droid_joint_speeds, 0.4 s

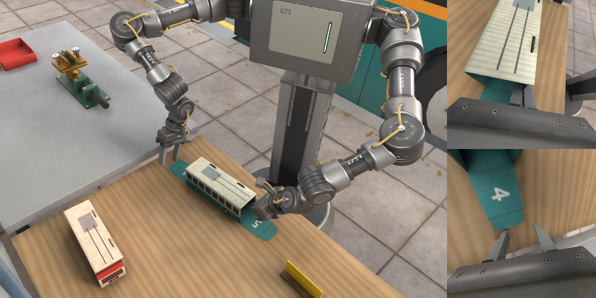R joints 84 44 -119 116 -60 -38 85, 476 -323 824, 33 -10 -94, 90 -28 34, 52. L joints 73 18 -105 71 -38 27 40, 530 15 818, -20 -68 -71, -96 29 0, 1. Torso joints 766. Base. Camera 1218 244 1741, -66 -31 -69, -43 90 0

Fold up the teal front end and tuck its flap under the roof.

[0.06, -0.07, 0.02, 0.07, -0.14, 0.00, 0.18, 0.53, 0.00, 0.00, 0.00, 0.00, 0.00, 0.00, 0.00, 1.00, 0.000, 0.000, 0.000, 0.000]
